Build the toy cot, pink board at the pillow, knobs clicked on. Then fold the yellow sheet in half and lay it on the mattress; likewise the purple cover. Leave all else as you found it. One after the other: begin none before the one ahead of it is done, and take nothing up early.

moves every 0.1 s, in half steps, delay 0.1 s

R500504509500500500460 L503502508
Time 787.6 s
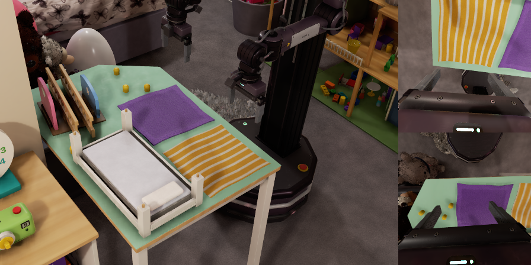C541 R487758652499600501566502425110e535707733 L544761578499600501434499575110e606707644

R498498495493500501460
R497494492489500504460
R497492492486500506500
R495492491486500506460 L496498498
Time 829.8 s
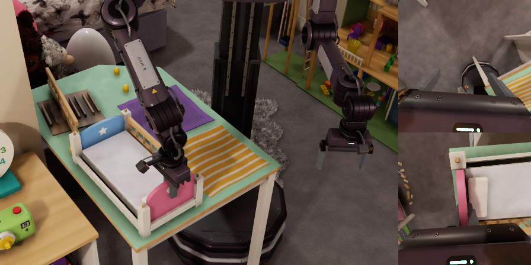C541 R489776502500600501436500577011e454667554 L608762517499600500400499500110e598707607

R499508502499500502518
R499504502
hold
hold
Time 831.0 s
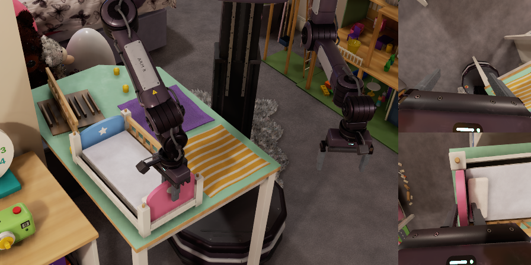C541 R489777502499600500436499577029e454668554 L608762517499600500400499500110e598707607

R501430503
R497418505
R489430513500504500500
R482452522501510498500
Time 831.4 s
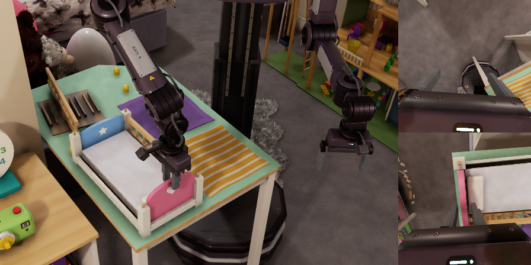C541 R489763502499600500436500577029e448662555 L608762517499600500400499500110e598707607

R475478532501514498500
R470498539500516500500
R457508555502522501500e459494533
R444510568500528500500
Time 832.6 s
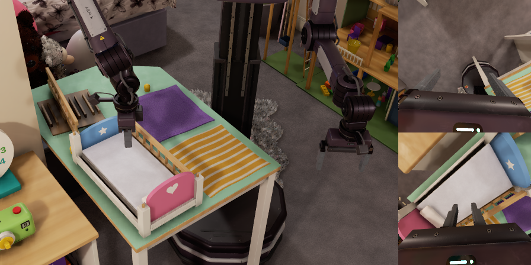C541 R455762542500600500493500600029e416651590 L608762517499600500400499500110e598707607

R433510581500534500500
R433510581500534500500
R436508580500536500500
R434508579500536500500
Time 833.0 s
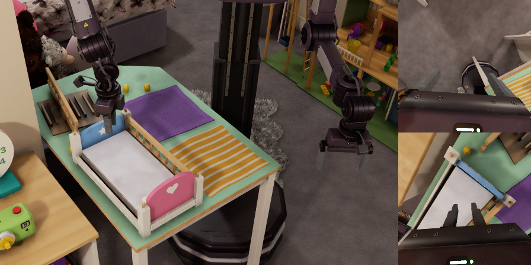C541 R439765559500600500519500598029e412642604 L608762517499600500400499500110e598707607

R433510581500534500500
R433510581500534500500
R433510581500536500500
R433510581500536500500
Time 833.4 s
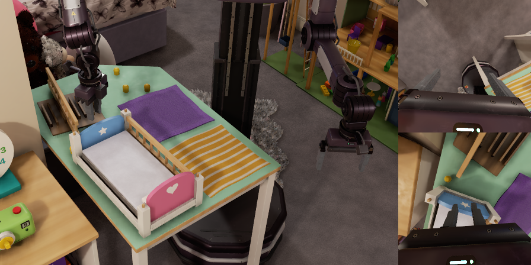C541 R426767575500600500542500591029e411632612 L608762517499600500400499500110e598707607

R433508581500534500500
R435508582500534500500
R435510582499536502500
R433510581499536502500
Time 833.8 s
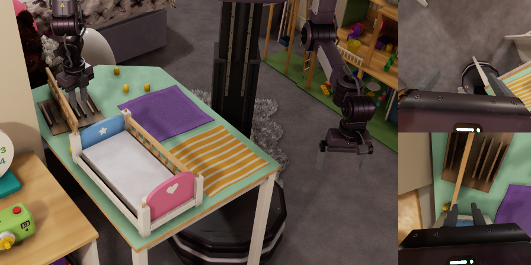C541 R411769592500600501565499576029e411627615 L608762517499600500400499500110e598707607

R437508578500534500500
R442508572500530500500
R455506556500524500500
R470504539500516500500
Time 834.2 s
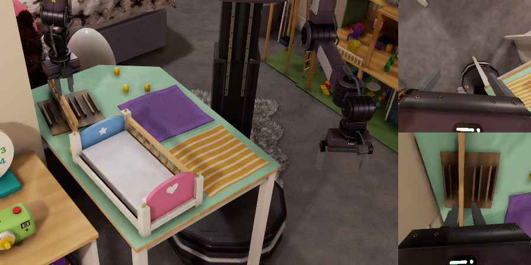C541 R396772610500600501583500556029e411628615 L608762517499600500400499500110e598707607

R486500520499508502500
R498498508
hold
hold
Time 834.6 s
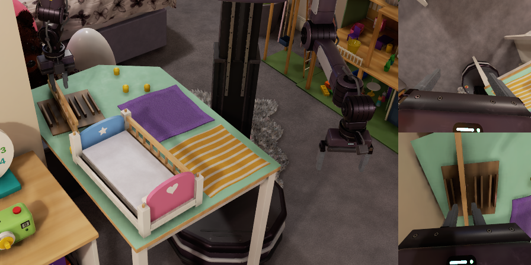C541 R390773616500600500588500547029e411630615 L608762517499600500400499500110e598707607

R502514501
R502530501
R502546501
R501552503500500500500
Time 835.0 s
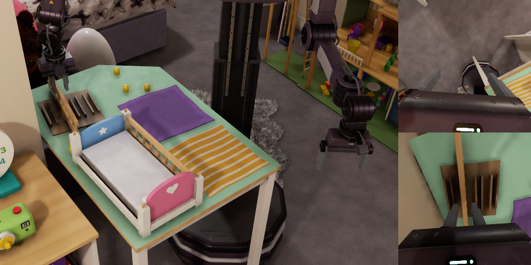C541 R390776616500600500588500547029e411633614 L608762517499600500400499500110e598707607

R502546501
R502532501
R501516503
hold
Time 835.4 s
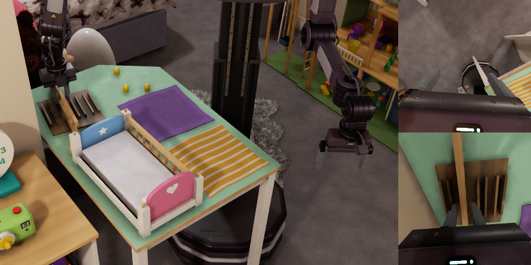C541 R390786616500600500588500547029e412644611 L608762517499600500400499500110e598707607

hold
R502498501500500500470
R502498501
hold
hold
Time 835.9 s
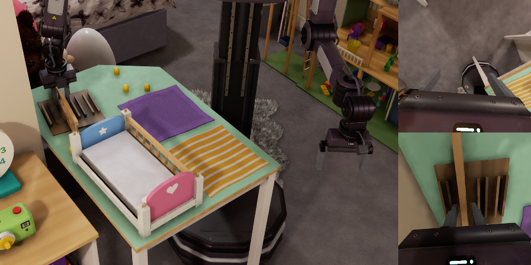C541 R390787617500600500588500547029e412644610 L608762517499600500400499500110e598707607

hold
hold
hold
hold
R502478501
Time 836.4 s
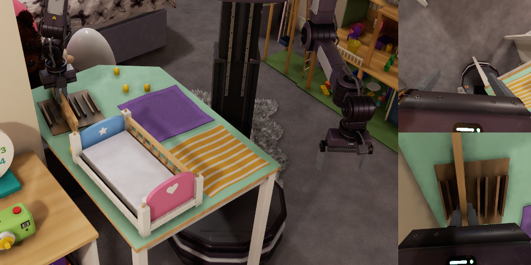C541 R390787616500600500588500547011e412644610 L608762517499600500400499500110e598707607

R503456499
R507432490
R514414480e498414537
R520408468498498499500
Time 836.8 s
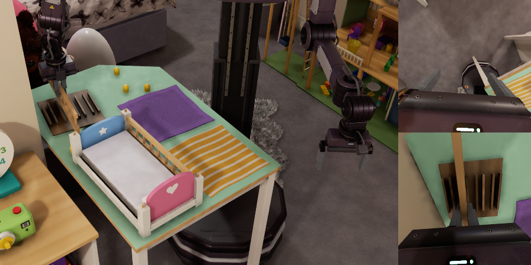C541 R391776615499600501588500547011e411635613 L608762517499600500400499500110e598707607

R530414457499496497500
R535426443501496498500
R540438428498496499500
R546456420498494499500
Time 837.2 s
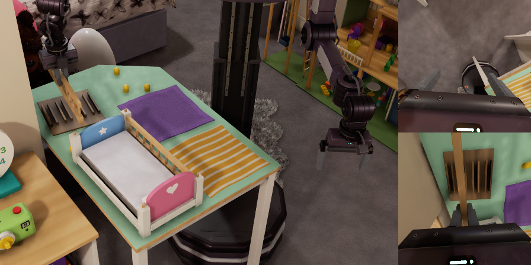C541 R398758603500600500587500549011e413618622 L608762517499600500400499500110e598707607

R550470417
R550480413500496500500
R550488411498494499500
R552492412498494499500
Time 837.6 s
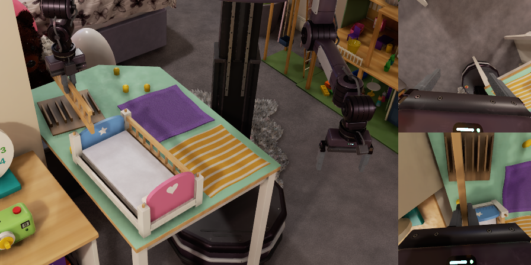C541 R408753584500600500585500553011e413617622 L608762517499600500400499500110e598707607

R552492412498494499500
R552492412498494499500
R552492412498494499500
R552490412
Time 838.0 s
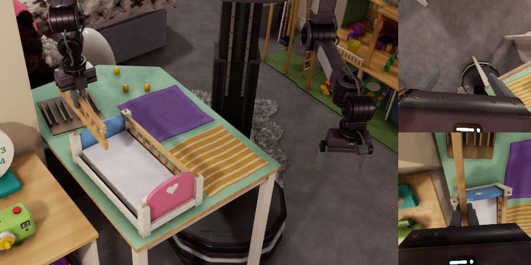C541 R418752567501600499583500556011e411625616 L608762517499600500400499500110e598707607

R552490412498496499500
R552492412498494499500
R551492414497494501500
R552490412499494502500
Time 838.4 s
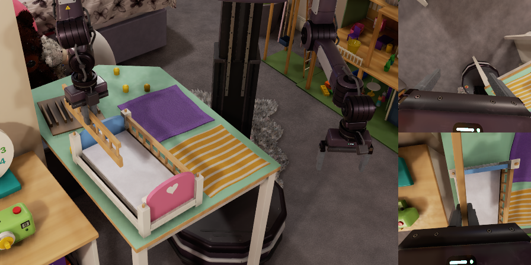C541 R429750547502600498580499560011e411637606 L608762517499600500400499500110e598707607

R551492414500494500500
R547500423498496499500e525544432
R538510436498496499500e525534441
R524520461e521528457
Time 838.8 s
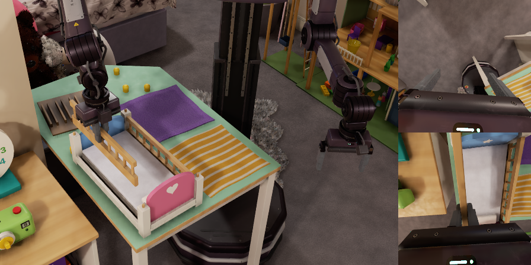C541 R441750526502600498578500563011e415648592 L608762517499600500400499500110e598707607

R512526486e515520474
R505516498
R503504504
hold
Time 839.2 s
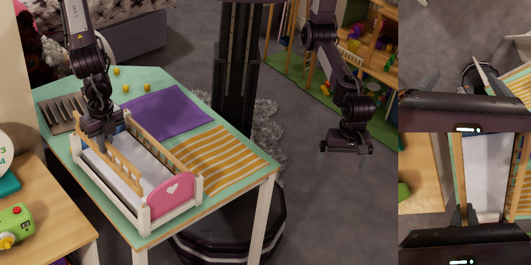C541 R443755522502600498577500564011e418652586 L608762517499600500400499500110e598707607

hold
R502508501
R502520501
R501522503
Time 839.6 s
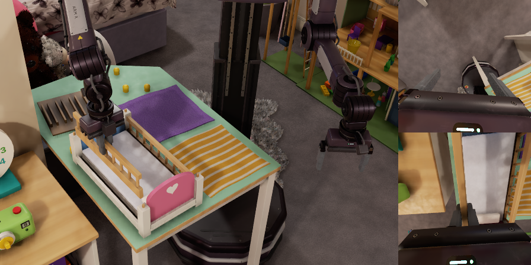C541 R443756522502600498577500564011e419653586 L608762517499600500400499500110e598707607

R501518503
R500510504
R498502508
R498498508
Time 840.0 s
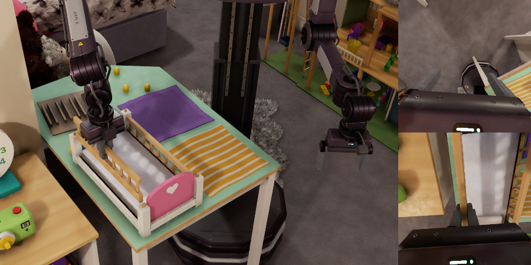C541 R443760522502600498577500564011e419655585 L608762517499600500400499500110e598707607

R499498506
R500502504503500504500
R501506503
R502510501503500504500
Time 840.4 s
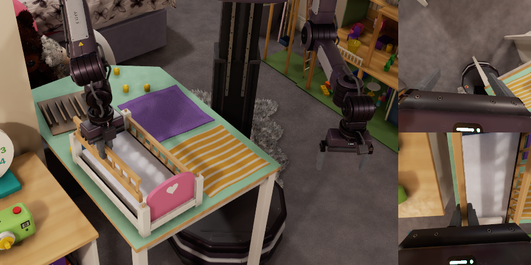C541 R442761523501600498577500564011e419655585 L608762517499600500400499500110e598707607

R502512501503500504500
R504520502
R502528501
R504538502
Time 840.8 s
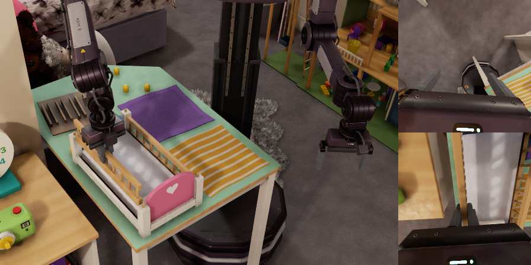C541 R442765522500600500577500564011e421657583 L608762517499600500400499500110e598707607

R504548502500500500500
R504550502
R502548501
R501542503
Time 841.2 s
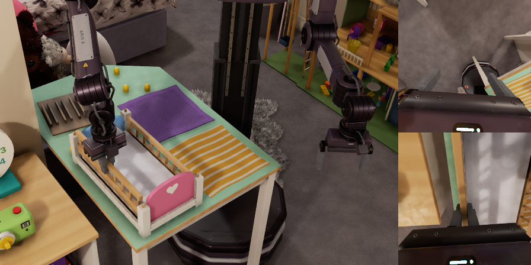C541 R443776522500600500577500564011e425662581 L608762517499600500400499500110e598707607

R501534503
R501526503
R502518501
R504508502
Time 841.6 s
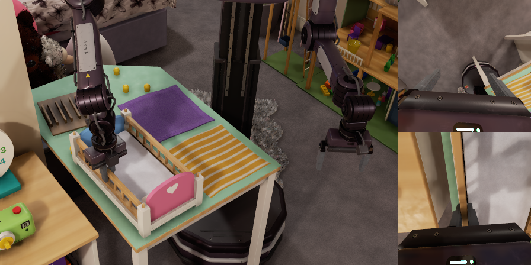C541 R442784522500600500577500564011e428667579 L608762517499600500400499500110e598707607

hold
hold
R504506502501500498519
R504504502
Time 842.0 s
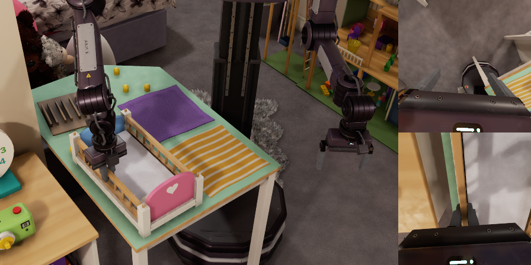C541 R442784522500600500577500564011e429667579 L608762517499600500400499500110e598707607

R504502502
hold
hold
hold
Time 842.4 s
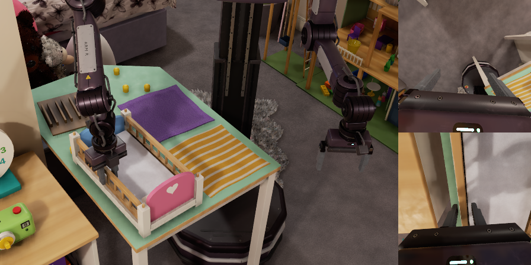C541 R443785522500600500577500564030e429667578 L608762517499600500400499500110e598707607

hold
hold
R501498503
hold
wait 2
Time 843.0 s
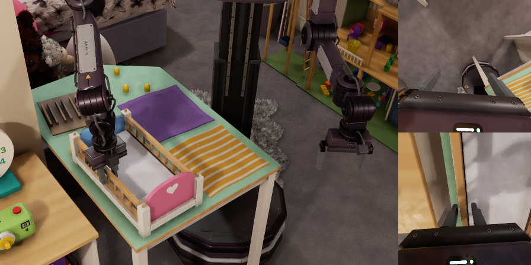C541 R443784522500600500577500564030e429667579 L608762517499600500400499500110e598707607

R501478503
R501456503
R500432504
R494420513500500500510
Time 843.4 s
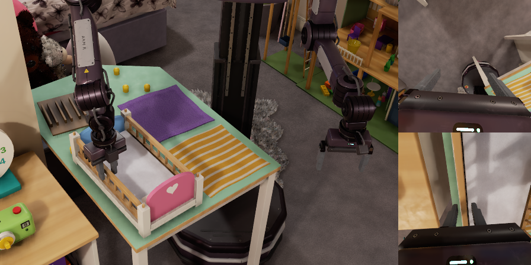C541 R443780522500600500577500564030e427665580 L608762517499600500400499500110e598707607

R481426529496500498500
R468442547494500495500
R455464565491500491500
R448482575489498490500
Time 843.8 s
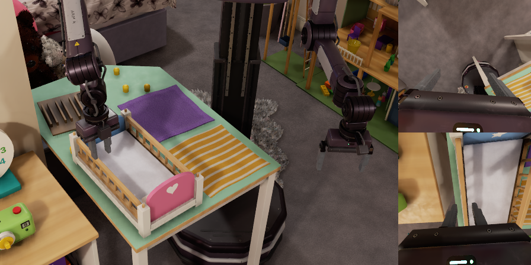C541 R437764530503600496577500564039e418654590 L608762517499600500400499500110e598707607

R443490579489498490500
R443492579487500489500
R444492577487500489500
R445492575489500490500
